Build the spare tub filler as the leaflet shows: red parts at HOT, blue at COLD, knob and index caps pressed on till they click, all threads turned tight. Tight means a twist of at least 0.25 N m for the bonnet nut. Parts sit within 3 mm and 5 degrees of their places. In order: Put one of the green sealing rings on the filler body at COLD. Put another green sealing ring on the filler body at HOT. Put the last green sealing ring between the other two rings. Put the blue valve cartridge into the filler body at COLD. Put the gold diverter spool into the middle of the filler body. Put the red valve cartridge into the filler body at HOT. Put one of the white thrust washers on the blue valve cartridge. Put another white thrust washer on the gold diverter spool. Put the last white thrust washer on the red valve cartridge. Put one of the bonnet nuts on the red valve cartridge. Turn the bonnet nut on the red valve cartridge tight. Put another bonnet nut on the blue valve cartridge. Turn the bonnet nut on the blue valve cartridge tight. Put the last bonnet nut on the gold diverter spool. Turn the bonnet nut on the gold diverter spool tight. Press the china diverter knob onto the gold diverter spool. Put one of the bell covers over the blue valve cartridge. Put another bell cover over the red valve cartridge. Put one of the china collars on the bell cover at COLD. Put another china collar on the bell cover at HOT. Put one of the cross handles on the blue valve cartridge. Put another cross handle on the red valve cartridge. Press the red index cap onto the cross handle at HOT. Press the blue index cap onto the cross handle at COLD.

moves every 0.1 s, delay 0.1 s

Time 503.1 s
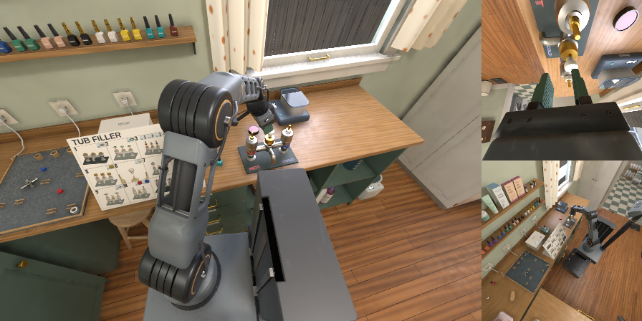C552 R526633391532594513462500592033e484550312 E405552

R441495469498510505500
R440494469498509505500
R440494470498509505500
R440494470499510504500
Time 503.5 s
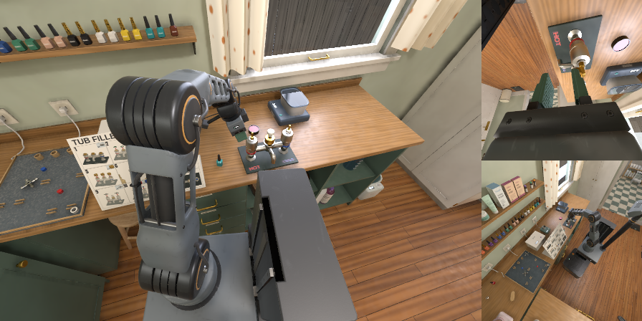C552 R501630379528596507475500597033e474542301 E405552

R440495469499510504500
R440495470499509505500
R439496470499509505500
R440497470499509505500
